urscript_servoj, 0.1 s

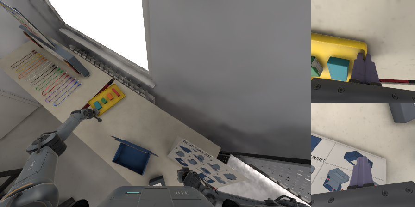R joints -20 54 -76 131 31 -73 52, 39 -177 156, 0 0 -100, 0 100 0, 0. L joints 35 43 -72 39 -26 -16 115, 482 561 22, 28 25 -93, -67 74 0, 3. Torso joints 710. Base. Head 0 69. Camera 216 0 967, 36 0 -93, 0 -100 0
servoj([-0.3517, 0.9368, -1.3238, 2.2877, 0.5343, -1.2767, 0.9109]) # right
rq_move(255) # right
servoj([0.6036, 0.7508, -1.2527, 0.6874, -0.4531, -0.2829, 2.0134]) # left
rq_move(248) # left
set_torso([0.710])
set_base([0.000, 0.000, 0.0000])
set_head([-0.0003, 1.2003])

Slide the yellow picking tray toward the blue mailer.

rq_move(254) # right
servoj([0.5993, 0.7565, -1.2517, 0.6980, -0.4519, -0.2858, 2.0154]) # left
rq_move(254) # left
set_base([0.000, 0.000, 0.0001])
